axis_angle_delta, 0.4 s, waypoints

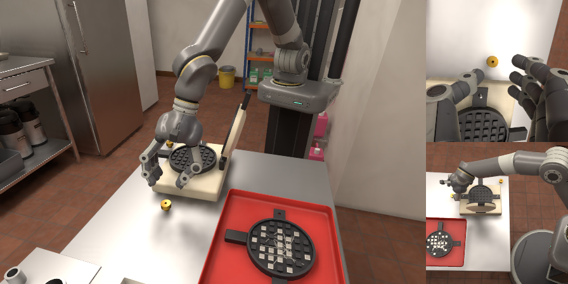R 765 -24 95, 36 -6 -93, 46 -86 24, 42, tips 0 -34 176, 30 32 178, 0 32 178, -30 32 178. Base. Camera 1097 368 497, -69 -51 -51, -60 80 0

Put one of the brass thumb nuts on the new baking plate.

position: 1.8 0.6 -1.2; rotation: -0.05 0.89 0.45 17.3; gripper: 4.3; thumb: 0.0 -0.1 0.0; index: 0.0 0.0 0.0; middle: 0.0 0.0 0.0; ring: 0.0 0.0 0.0
base: 0.1 0.0 0.0
